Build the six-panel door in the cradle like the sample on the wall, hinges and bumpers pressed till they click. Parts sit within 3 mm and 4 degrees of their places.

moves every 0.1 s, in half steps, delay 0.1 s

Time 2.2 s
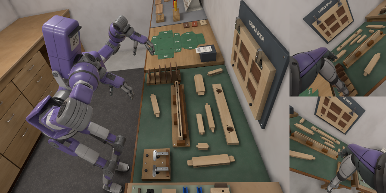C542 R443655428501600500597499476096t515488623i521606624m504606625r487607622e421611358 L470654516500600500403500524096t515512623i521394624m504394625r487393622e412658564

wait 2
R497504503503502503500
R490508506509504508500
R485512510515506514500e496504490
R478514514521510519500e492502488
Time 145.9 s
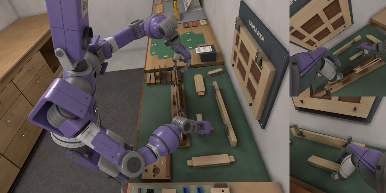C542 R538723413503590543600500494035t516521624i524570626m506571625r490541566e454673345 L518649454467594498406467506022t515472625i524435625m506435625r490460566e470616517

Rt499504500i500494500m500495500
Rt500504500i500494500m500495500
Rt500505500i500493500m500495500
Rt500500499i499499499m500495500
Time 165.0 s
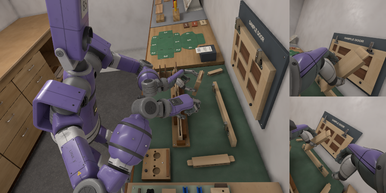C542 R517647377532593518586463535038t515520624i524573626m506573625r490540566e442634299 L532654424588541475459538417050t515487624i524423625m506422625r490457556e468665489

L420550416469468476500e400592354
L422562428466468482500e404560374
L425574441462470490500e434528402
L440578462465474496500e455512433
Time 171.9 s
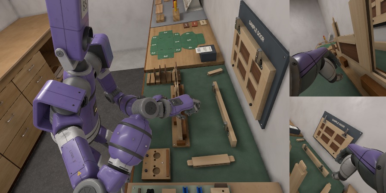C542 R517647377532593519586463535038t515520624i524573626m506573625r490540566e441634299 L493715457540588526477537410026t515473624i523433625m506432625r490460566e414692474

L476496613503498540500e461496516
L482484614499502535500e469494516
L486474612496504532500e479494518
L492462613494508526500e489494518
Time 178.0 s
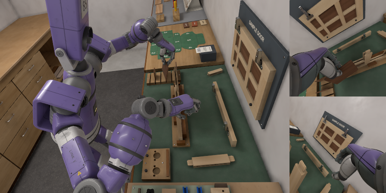C542 R517647377533593518586463535038t515520624i524573626m506573625r490540566e442634299 L503649472479598496403478493001t516462624i524446625m507447625r490458556e454634527

L494460386507500483500e591436434
L493460385507502481500e587424423
L497470384506506479500m498511494r500499499e574418420
L503478384501510480500e557414422
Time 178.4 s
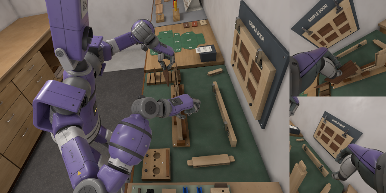C542 R517647377532593518586463535038t515520624i524573626m506573625r490540566e442634299 L502641447491600502401491492001t516462624i524446625m507447625r490458556e474621513

L516492396497516484500e536428440
L530508416492522491500e515450466
L535520449490518495500e502476490
L531524478
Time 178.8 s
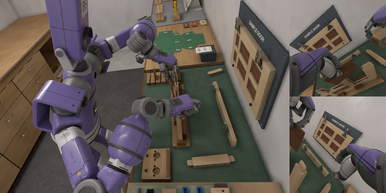C542 R517647377532593518586463535038t515520624i524573626m506573625r490540566e442634299 L506639424503600502400503503001t516462624i524446625m505447625r490457555e483605499

L520518496497504500500
L508508501
hold
L500500500
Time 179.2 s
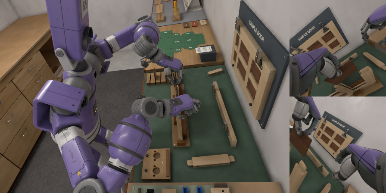C542 R517647377532593519586463535038t515520624i524573626m506573625r490540566e442634299 L510642422504600499400504507001t516462624i524446625m505447625r490457555e483606499

hold
hold
L500500500501504502500
L500500500500510503500
L500500500501512504500
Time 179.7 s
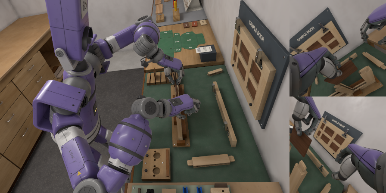C542 R517647377532593519586463535038t515520624i524573626m506573625r490540566e442634299 L510643421503600500401503509001t516462624i524446625m505447625r490457555e483606499

L500500500501512504500
hold
hold
hold
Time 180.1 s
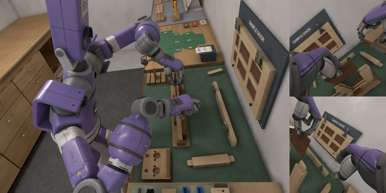C542 R517647377532593519586463535038t515520624i524573626m506573625r490540566e442634299 L510643421501600500401501516001t516462624i524446625m505447625r490457555e482606501

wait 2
L500500503
L500502503501502502500
L498506501
L500510500
L500510500
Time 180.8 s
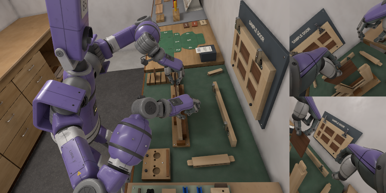C542 R517647377532593519586463535038t515520624i524573626m506573625r490540566e442634299 L510643422500600500401500517001t516462624i524446625m505447625r490457555e482607501

L500510500
L500512500
L500512500t500484494
L500510500
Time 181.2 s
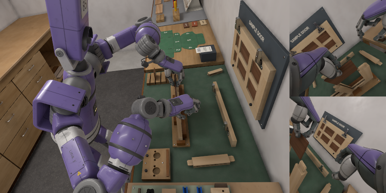C542 R517647377532593519586463535038t515520624i524573626m506573625r490540566e442634299 L510646422501600500401500517001t516462624i524446625m505447625r490457555e482609501

L500510500
L500512500
L500512500
L500512500
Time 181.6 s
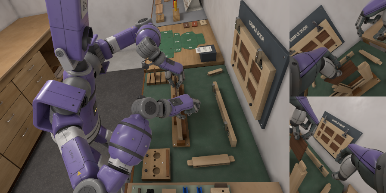C542 R517647377532593519586463535038t515520624i524573626m506573625r490540566e442634299 L510648422500600500401500517001t515462624i524446625m505447625r490457555e482610501

L500512500
L500512500
L500510500
L500510500
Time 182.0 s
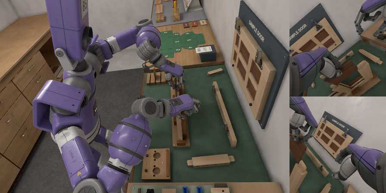C542 R517647377532593519586463535038t515520624i524573626m506573625r490540566e442634299 L510651422500600500401500517001t515462624i524446625m505447625r490457555e482611502

L500512500
L500510500
hold
hold
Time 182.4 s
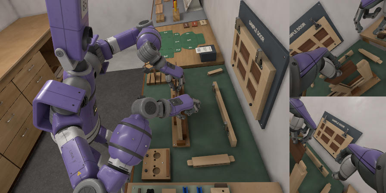C542 R517647377532593519586463535038t515520624i524573626m506573625r490540566e442634299 L510653422500600500401500517001t515462624i524446625m505447625r490457555e482613502

hold
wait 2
L499516498502500499500
L499532498e502510499
L499550498e500520500
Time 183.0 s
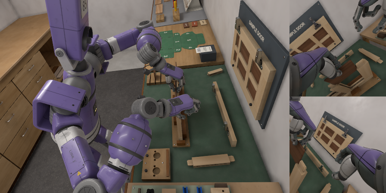C542 R517647377532593519586463535038t515520624i524573626m506573625r490540566e442634299 L510656422501600501401501517001t515462624i524446625m505447625r490457555e482613501

L502558499e498530501
L500566500e497536503
L500568500e497536500
L500568500e497536500
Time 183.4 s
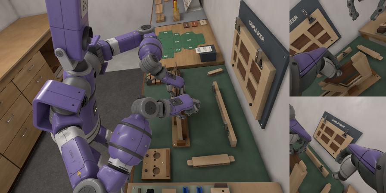C542 R517647377532593519586463535038t515520624i524573626m506573625r490540566e441634299 L510670422501600501401501517001t515462624i524446625m505447625r490457555e482621501

L500566500e496536498
L500566500e494536500
L500564500e495534497
L498564501e495534497
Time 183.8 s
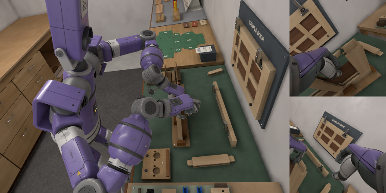C542 R517647377533593519586463535038t515520624i524573626m506573625r490540566e441634299 L510683421501600501401501517001t515462624i524446625m505447625r490457555e481627501

L500556500e495530497
L500542500t499484494e496522498
L500528500
L500514500
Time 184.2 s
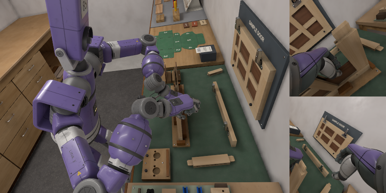C542 R517647377532593519586463535038t515520624i524573626m506573625r490540566e442634299 L510694422501600501401501517001t515462624i524446625m505447625r490457555e480633500

hold
hold
hold
hold
L500500500
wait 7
L500502500t499489496i499505498m500508496
Lt500497499i500501500m500502499
Lt500501500i500499500m500499500
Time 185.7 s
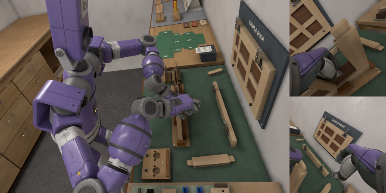C542 R517647377533593519586463535038t515520624i524573626m506573625r490540566e442634299 L510695422501600501401501517003t515464624i524445625m505447625r490457555e480634500

Lt500501500i500498500m500498500
Lt500501500i500498500m500498500
L500498500t500502500i500497500m500498500
L500484500t500506500i500494500m500493500r500501502
L500470500t500507500i500492500m500490500r500501505
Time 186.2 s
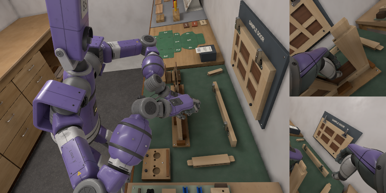C542 R517647377532593519586463535038t515520624i524573626m506573625r490540566e442634299 L510695422501600501401501517006t515465625i524443625m505445625r490457555e480634500

L500464500t500505500r500501506
L497468500m501495500r500501505
L500480500r500501505
Lr500501504
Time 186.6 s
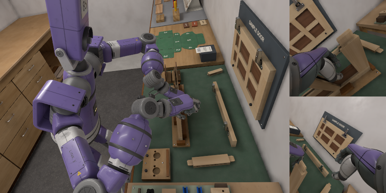C542 R517647377533593519586463535038t515520624i524573626m506573625r490540566e442634299 L510688421501600501401501517021t515471625i524435625m506435625r490458561e481631501

Lr500501503
L500500500
Li500499500
Lt500504501i500494502m500504498
Lt500516502i498480503m499515486
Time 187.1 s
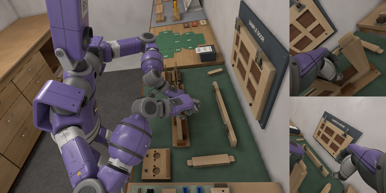C542 R517647377532593519586463535038t515520624i524573626m506573625r490540566e442634299 L510687422501600501401501517023t515473625i524433626m506435625r490460566e481631501

Lt500530501i497468501m499523467
Lt500534498i494468497m500517457
Lt500525496i494479495
Li495491497
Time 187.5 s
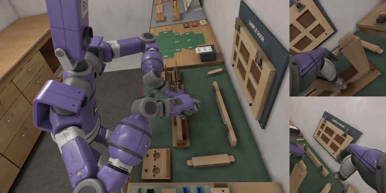C542 R517647377532593519586463535038t515520624i524573626m506573625r490540566e442634299 L510687422501600501401501517060t515504625i519401626m506458585r490460566e481631501

Lm500500495
Lm500499496
hold
hold
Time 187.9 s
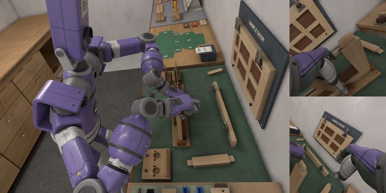C542 R517647377532593519586463535038t515520624i524573626m506573625r490540566e442634299 L510687422501600501401501517071t515512623i516395624m506457575r490460566e481631501

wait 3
L498482501500504500500t500492502i499502501
L498460501500508500500t500487502i499508502
L496434501498516501500t501485500i500511501e497456518
L491412502498524501500t500488496i500513500e492442528
